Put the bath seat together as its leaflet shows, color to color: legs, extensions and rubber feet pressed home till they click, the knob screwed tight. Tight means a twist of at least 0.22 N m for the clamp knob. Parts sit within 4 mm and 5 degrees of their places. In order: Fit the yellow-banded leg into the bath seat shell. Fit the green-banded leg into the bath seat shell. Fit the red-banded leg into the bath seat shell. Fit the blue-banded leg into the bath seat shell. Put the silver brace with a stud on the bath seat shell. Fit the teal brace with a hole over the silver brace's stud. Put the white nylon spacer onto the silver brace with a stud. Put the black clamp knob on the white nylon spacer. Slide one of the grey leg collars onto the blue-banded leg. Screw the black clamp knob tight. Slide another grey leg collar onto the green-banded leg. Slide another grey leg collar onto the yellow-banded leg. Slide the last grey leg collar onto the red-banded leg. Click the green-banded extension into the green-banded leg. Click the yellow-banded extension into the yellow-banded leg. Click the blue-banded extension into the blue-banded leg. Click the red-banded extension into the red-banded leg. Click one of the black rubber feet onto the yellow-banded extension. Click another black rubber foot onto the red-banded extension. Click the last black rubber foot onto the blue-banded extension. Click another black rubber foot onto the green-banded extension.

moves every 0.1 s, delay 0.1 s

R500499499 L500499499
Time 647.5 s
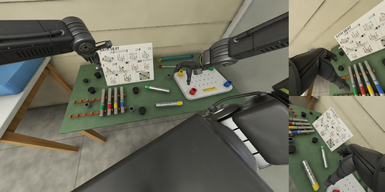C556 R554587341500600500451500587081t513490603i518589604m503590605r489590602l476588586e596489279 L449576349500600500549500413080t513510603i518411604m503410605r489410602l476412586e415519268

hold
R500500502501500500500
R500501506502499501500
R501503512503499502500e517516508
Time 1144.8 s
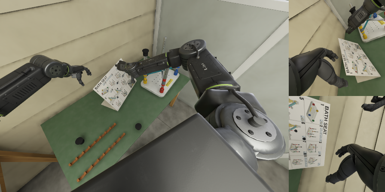C556 R470619391503559580401492510068t513499604i520580605m505580605r491534555l482533550e557559339 L419601351499600506488506401068t512501604i520420605m505420606r492467555l482467550e395558253

R511556454481499502500e507523495 L498500499
R512554451481499502500e506522495
R513553450481499502500
R514551448481500502500
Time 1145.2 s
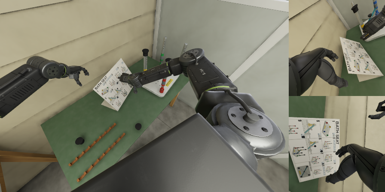C556 R474640375501576565401492511068t513499604i520580605m505580605r491534555l482533550e559566337 L417602352499600507489507401068t512501604i520420605m505420606r492467555l482467550e395559253

R515549448481500502500
R516547446481501501500
R517545445481501501500
R518544443481501501500e508522490
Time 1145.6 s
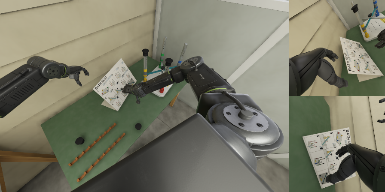C556 R478653361500586551401492513068t513499604i520580605m505580605r491534555l482533550e563574334 L417602352499600507489507401068t512501604i520420605m505420606r492467555l482467550e395559253

R518543442481501501500
R519542441480502501500
R519540441480502501500
R520539441481503501500
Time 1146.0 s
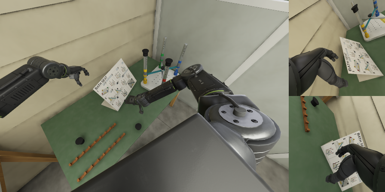C556 R483668343500595532401494516068t513499604i520580605m505580605r491534555l482533550e566582331 L417602352499600507489506401068t512501604i520420605m505420606r492467555l482467550e395559253

R520539440481503500500e509525485
R520540441482503500500e507525484
R520540443482503500500
R517537451485502500500
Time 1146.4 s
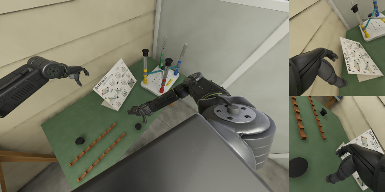C556 R489680324500599513402497520068t513499604i520580605m505580605r491534555l482533550e569590325 L417602352499600507489507401068t512501604i520420605m505420606r492467555l482467550e395559253

R514531461488502500500
R509522475
R505512486
hold
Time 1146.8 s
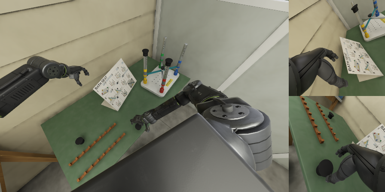C556 R493689312500600501402500522068t513499604i520580605m505580605r491534555l482533550e570596321 L417602352499600507489507401068t512501604i520420605m505420606r492467555l482467550e395559253

R501501497
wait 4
R501500500 L501499499
hold
hold
L501499499
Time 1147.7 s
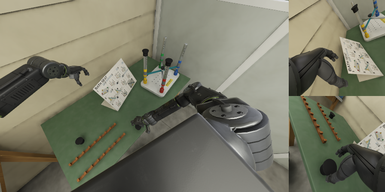C556 R494690312500600500402500522068t513499604i520580605m505580605r491534555l482533550e570596321 L417602352499600507489506401068t512501604i520420605m505420606r492467555l482467550e395559253

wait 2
R500509500
R500518500
R500525500
R500527500
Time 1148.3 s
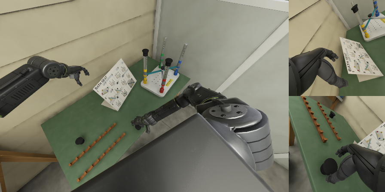C556 R494693312500600500402500522068t513499604i520580605m505580605r491534555l482533550e569598319 L417602352499600507489507401068t512501604i520420605m505420606r492467555l482467550e395559253

R501523500500500500500
R501518499
R501511499
hold
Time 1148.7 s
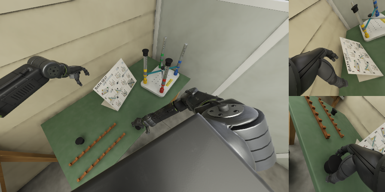C556 R494700312500600500402500522068t513499604i520580605m505580605r491534555l482533550e567603316 L417602352499600507489507401068t512501604i520420605m505420606r492467555l482467550e395559253

hold
hold
hold
Rt500504500i500497500m500497500
Rt500506500i500495500m500495500
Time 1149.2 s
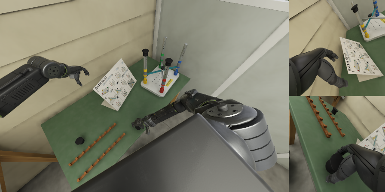C556 R494701312500600500402500522065t513501604i520578605m505578605r491534555l482533550e567603315 L417602352499600507489507401068t512501604i520420605m505420606r492467555l482467550e395559253

Rt500506500i500495500m500495500
Rt500506500i500495500m500495500
Rt500506500i500495500m500495500
Rt500506500i500495500m500495500
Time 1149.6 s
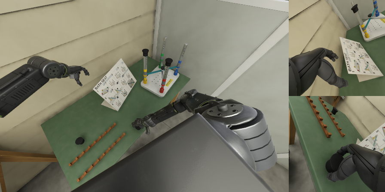C556 R494701312500600500402500522053t513507604i520572605m505573605r491534555l482533550e567603315 L417602352499600507489507401068t512501604i520420605m505420606r492467555l482467550e395559253

Rt500505500i500495500m500495500
Rt500505500i500495500m500495500
Ri500495500m500495500
Rt500504500i500495500m500495500
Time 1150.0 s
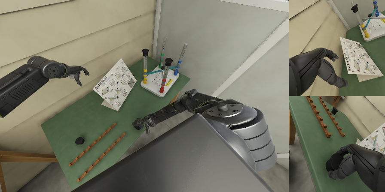C556 R494701312500600500402500522040t513513604i520566605m505566605r491534555l482533550e567603315 L417602352499600507489507401068t512501604i520420605m505420606r492467555l482467550e395559253

Rt500504500i500495500m500495500
Rt500499500i500499500m500495500
Rt500503500i500498500m500499500
Rt501512498i499495499m500496498r500500498l501500498
Rt501520496i499491498m500493497
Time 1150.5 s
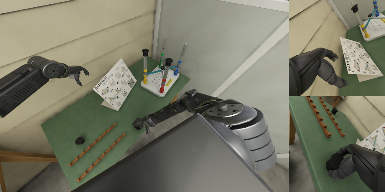C556 R494701312500600500402500522036t513514604i520564605m505563605r491534555l482533550e567603315 L417602352499600507489507401068t512501604i520420605m505420606r492467555l482467550e395559253

Rt501521495i499490498m500491497r500500497
R500499499t501520495i499489498m500490497l501500498
R500496499t502519496i499489498r500500498
R500493499m499490498r500500498l500500498
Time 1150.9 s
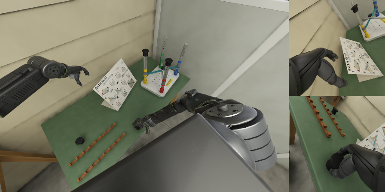C556 R494701312500600500402500522032t512518604i520562605m505562604r491534552l483533548e567603315 L417602352499600507489506401068t512501604i520420605m505420606r492467555l482467550e395559253

R500490499r500500498l500500498
R500488499
R500482499m500491497r500500498l500501498
R500476499e504483514
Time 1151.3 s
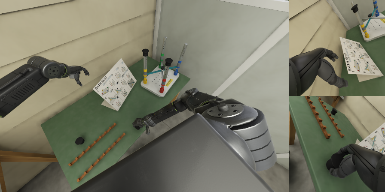C556 R494699312500600500402500522030t513519604i520561605m505561605r492533550l482533546e568601317 L417602352499600507489507401068t512501604i520420605m505420606r492467555l482467550e395559253

R501472500e505480515
R500473500r500501498l500501498e504481514
R501480499e503487510
hold
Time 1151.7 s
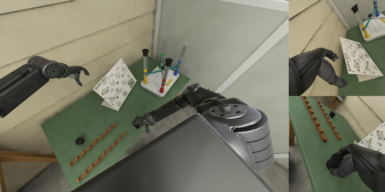C556 R494691312500600500402500522029t513519604i519561605m505561605r492534548l482534544e570596321 L417602352499600507489506401068t512501604i520420605m505420606r492467555l482467550e395559253

hold
Rr500501499l500501500
R500499500
hold
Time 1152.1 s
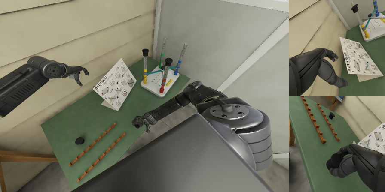C556 R494689312500600500402500522029t513519604i519561605m505561605r492535547l481535543e570595321 L417602352499600507489507401068t512501604i520420605m505420606r492467555l482467550e395559253

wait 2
L497509491499498500500
L493519483499495500500
L487534472499492500500e488512476
L482544464499490499500e486516470
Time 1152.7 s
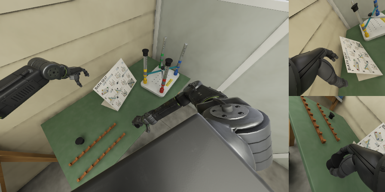C556 R494689312500600500402500522029t513520604i519561605m505561605r492535547l481535543e570595321 L415606348498600506493506400068t512501604i520420605m505420606r492467555l482467550e393560250

L479552458499489499500e486519465
L478555456499489499500
L479557455499490499500
L479557455499490499500
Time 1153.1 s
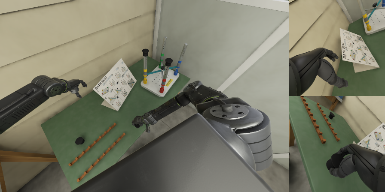C556 R494689312500600500402500522029t513520604i519561605m505561605r492535547l481535543e570595322 L410621337499600505503505400068t512501604i520420605m505420606r492467555l482467550e389567239

L479557454499491500500
L478557454499490500500
L478557454499491500500
Rt500516495r500501500 L478557455499490499500
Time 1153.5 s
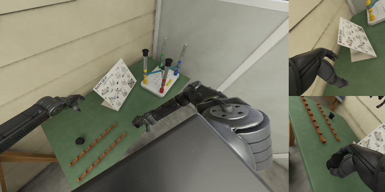C556 R494689312500600500402500522029t513520604i519561605m505561605r492535547l481535543e570595322 L402641322499600504515504401068t512501604i520420605m505420606r492467555l482467550e388574228

L479557455498490499500e502518473
L479557455499490500500
L479557455499490500500
Rt501510498i500494499m500495499 L478557455499491500500
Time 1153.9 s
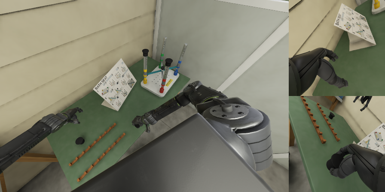C556 R494689312500600500402500522029t512520603i519561605m505561605r492536547l481535543e570595322 L396657310499600503524503403068t512501604i520420605m505420606r492467555l482467550e389581219

L478556455499490500500
L478556455499490500500
L479556455499490500500
L480554456499490500500
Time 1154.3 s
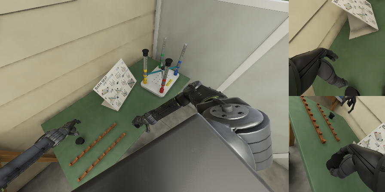C556 R494689312500600500402500522030t512519604i520561605m505561605r492536547l481535543e570595322 L389674297500600502534502406068t512501604i520420605m505420606r492467555l482467550e392588213

L483547462499490500500
L486536470499491500500
L492523481499493500500
L496511489499496500500
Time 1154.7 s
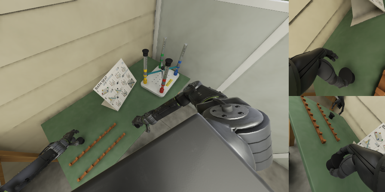C556 R494689312500600500402500522030t512518604i520561605m505561605r492536547l481535543e570595322 L384688286500600500543500410068t512501604i520420605m505420606r492467555l482467550e396594209

L499504495
hold
hold
hold
hold
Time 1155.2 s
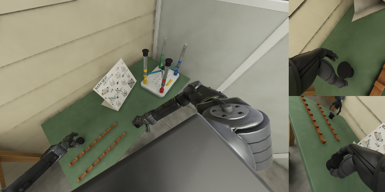C556 R494689312500600500402500522030t512518604i520561605m505561605r492536547l481535543e570595322 L383690284500600500545500411068t512501604i520420605m505420606r492467555l482467550e397595209

L501499500
L501499501
hold
Rt502512498i499494499 L501499501
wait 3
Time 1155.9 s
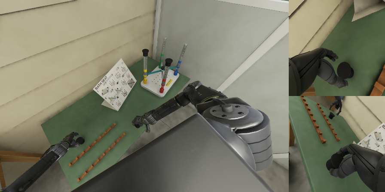C556 R494689312500600500402500522030t513518604i520561605m505561605r492536547l481535543e570595322 L383690284500600500545500411068t512501604i520420605m505420606r492467555l482467550e397595209

L501508500
L501517499
L501525499
L500528499
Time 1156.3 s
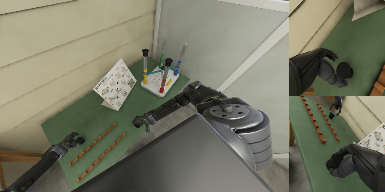C556 R494689312500600500402500522030t513518604i520561605m505561605r492536547l481535543e570595322 L383694285500600500545500411068t512501604i520420605m505420606r492467555l482467550e399598211

L501524499
L501518499
L501511499
hold
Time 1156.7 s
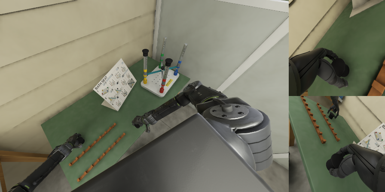C556 R494689312500600500402500522030t513518604i520561605m505561605r492536547l481535543e570595322 L383701284500600500545500411068t512501604i520420605m505420606r492467555l482467550e403602214

hold
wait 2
Lt500496500i500503500m500502500
Lt500493500i500505500m500504500
Li500505500m500504500
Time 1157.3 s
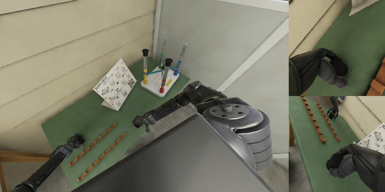C556 R494689312500600500402500522030t513518604i520561605m505561605r492536547l481535543e570595322 L383702284500600500545500411065t512500604i520422605m505421606r492467555l482467550e403603214

Lt500494500i500505500m500505500
Lt500494500i500505500m500505500
Lt500494500i500505500m500505500
Lt500495500i500505500m500505500
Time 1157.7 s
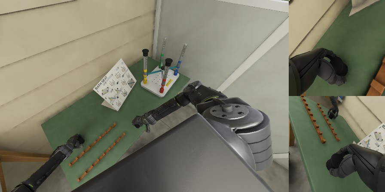C556 R494689312500600500402500522030t513518604i520561605m505561605r492536547l481535543e570595322 L383702284500600500545500411051t512492604i520429605m505427606r492467555l482467550e403603214

L500499500501500500500t500495500i500505500m500505500
Li500505500m500505500
Lt500496500i500505500m500505500
Li500505500m500506499
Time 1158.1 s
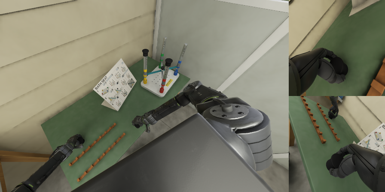C556 R494689312500600500402500522030t513518604i520561605m505561605r492536547l481535543e570595322 L383702284500600500545500411040t512487604i520435605m505433606r492467555l482467550e403603214

Lt500501500i500501500m500506500
L501499499i500499500m500503500
Lt501492499i500503499m500502499r500500499
Lt501483498i499508499m500505498r500500498l500500498
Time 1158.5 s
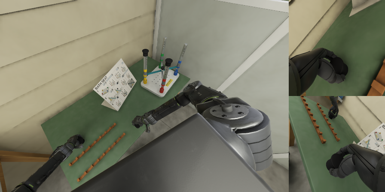C556 R494689312500600500402500522030t513518604i520561605m505561605r492536547l481535543e570595322 L383702285500600500545500411039t512488604i520436605m505437606r492467555l482467550e403603214

Lt501487498i499506499m500504498r500500497l501500498
Lt501488498i499507499m500506498
L500496500t501488498i499508499m500507498r500500498l501499498
L500493500t501487498i499509499m500508498r500500498
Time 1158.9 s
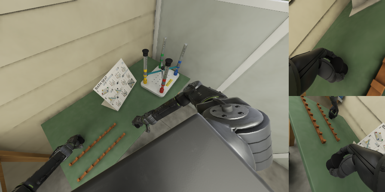C556 R494689312500600500402500522030t513518604i520561605m505561605r492536547l481535543e570595322 L383702284500600500545500411033t513483604i520437605m505438605r492467553l483467547e403603214

L500490500t501486497r500500498l500500498e491492498
L501487499t501485497i499509498m500508498r500500498l500500498e490490497
L501481499r500500498
L501475499t501485497r500500498l500500498
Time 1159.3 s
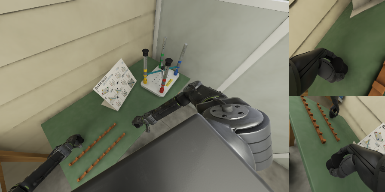C556 R494689312500600500402500522030t513518604i520561605m505561605r492536547l481535543e570595322 L383698284500600501545500411031t513483604i520439605m505439605r492467550l482466545e401600212

L501472499t501484497r500499498l500499498
L501473499t501483496
L501481499t501483496i500509499m500508498
Lt501482495i500510498m500509497r500499499l500499499
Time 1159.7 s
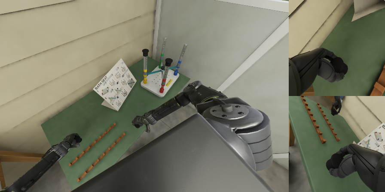C556 R494689312500600500402500522030t513518604i520561605m505561605r492536547l481535543e570595322 L383690284500600500545500411030t512482604i520439605m505439605r492466548l482465543e397595209

L501495500500500500500i499510498
hold
Lr499499499
hold
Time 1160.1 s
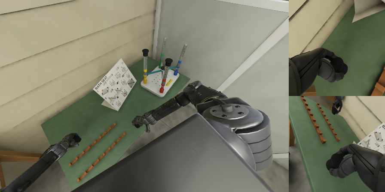C556 R494689312500600500402500522030t513518604i520561605m505561605r492536547l481535543e570595322 L383689285500600500545500411029t512481604i520439605m505439605r491465547l482465542e396594209

R501499498 L501497500
R505494492 L501487507499500499500
R509488484 L501474516497500498500
R515480475 L502458527496500497500
R518476469 L503447534495500496500
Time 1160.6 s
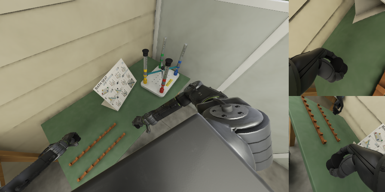C556 R495687310500600500402500522030t513518604i520561605m505561605r492536547l481535543e573594321 L383685287501600499546499411028t512481604i520439605m505439605r491464547l482465542e394590211

R519476469 L503439538494501496500
R516479473t501513497i500493499m499493498 L503436540494501496500e484466526
R511486482t501516496i500492498m499492497 L504434541495501496500
R506493490t501518495i499491498m500491497 L504434542495501496500
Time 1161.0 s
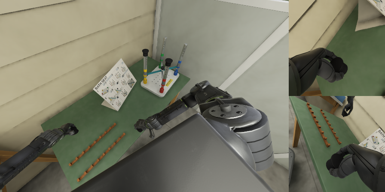C556 R500679300500600500402500522030t513519604i520561605m505561605r492536547l481535543e580592320 L383665300505600493545491411028t512481604i520439605m505439605r491464547l482465542e388580218

L504434542495501496500
R501499498t501519495i499489498m500489497 L504434541495501496500
L503434541495500496500
L504434541495500496500
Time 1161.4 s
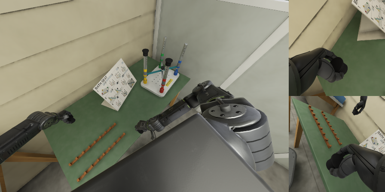C556 R501679299500600500402500522029t513519604i520560605m505560605r492536547l481535543e580592319 L384647312509599488544485411028t512481604i520439605m505439605r491464547l482465542e387573226

L503434541495500496500e504475540
L504434541495501496500
L504434542495501496500t503483496
L504436540495501496500
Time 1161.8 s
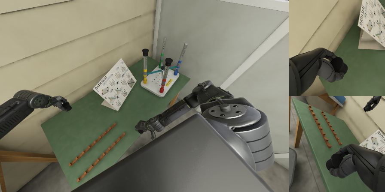C556 R501679299500600500402500522028t513519604i520560605m505560605r492536547l481535543e580592319 L385627324513598483543479412028t512481604i520439605m505439605r491464547l482465542e388565238

L503443535495500496500
L503454528496500497500
L502470518497500498500
L502483509
